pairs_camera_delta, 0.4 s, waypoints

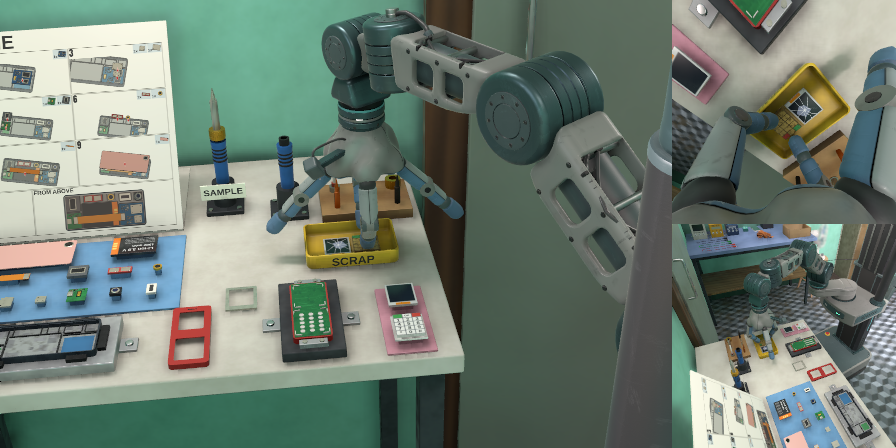R 40 5 1274, 5 85 52, -8 -52 85, 27, tips 0 -23 157, 123 0 138, 0 23 158, -124 0 138. Base. Camera 705, -4 -85 -52

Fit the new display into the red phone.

position x=+15 y=-5 z=-65 rotation rx=+0.0 ry=+0.0 rz=+0.0 grip=+7 thumb thumb_x=+0 thumb_y=-3 thumb_z=+0 index index_x=+0 index_y=+0 index_z=+0 middle middle_x=+0 middle_y=+3 middle_z=+0 ring ring_x=+0 ring_y=+0 ring_z=+0 | base forward=+0 left=+0 turn_left=+0.0
